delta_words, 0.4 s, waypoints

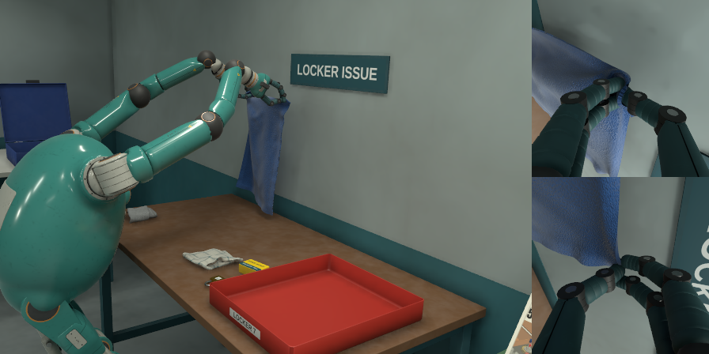R 64 159 1978, 73 45 51, 38 -89 25, 0, tips 0 -3 144, 12 9 145, -12 -5 144. L -72 158 2179, 67 58 46, 48 -82 32, 0, tips 0 5 144, 12 -3 147, -12 -3 146. Base. Camera 1472, 1 23 97, 100 -3 0

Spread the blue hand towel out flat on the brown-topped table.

R right 1 near 1 tipaway 0t500528480i500478489m500481487 L down 1 tipaway 0 open 1t500471480i500526483m500524485
